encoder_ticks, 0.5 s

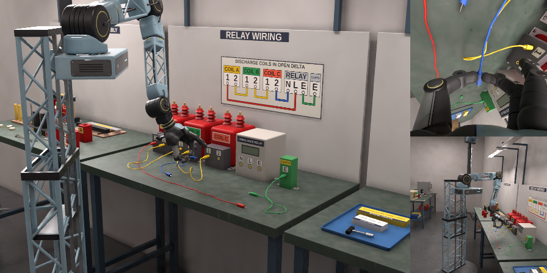R joints -71 78 -16 126 13 -43 1, 420 325 105, 48 14 -86, 43 82 37, 5, tips 0 -13 159, 30 95 176, 0 15 160, -30 95 176. Torso joints 925. Base. Camera 459 -1898 763, 1 97 -24, 100 -1 0
1242,2936,1869,3483,2192,1560,2059,5,0,-13,159,30,95,176,0,15,160,-30,95,176,925,0,0,2048

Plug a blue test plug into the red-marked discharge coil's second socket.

1313,3007,1783,3467,1872,1277,1978,0,0,9,142,30,94,176,0,-19,134,-30,95,176,927,0,0,2048
